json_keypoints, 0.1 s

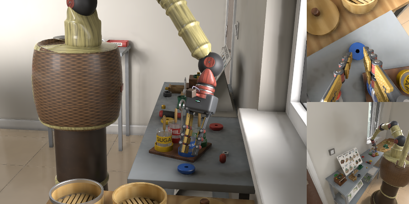R 503 -571 74, -22 -37 -91, -86 50 0, 28. Camera 472 -1832 603, -7 96 -29, 100 7 1
{"arm": {"points": [528.5, -526.8, 182.7, 523.5, -583.0, 74.0, 481.7, -558.6, 74.2]}}

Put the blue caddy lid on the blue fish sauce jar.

{"arm": {"points": [527.8, -527.1, 183.1, 540.7, -593.1, 74.3, 464.3, -548.6, 74.1]}}
